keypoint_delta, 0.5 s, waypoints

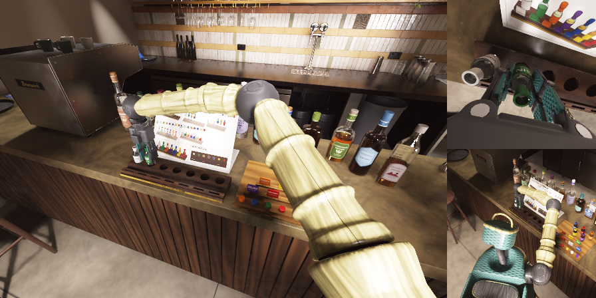R -337 533 683, 0 100 0, 95 0 -32, 35. Base. Head -16 36. Camera 615, 0 59 81, 100 0 0

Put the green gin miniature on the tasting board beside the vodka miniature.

R500512499511501497489501505 B500500500
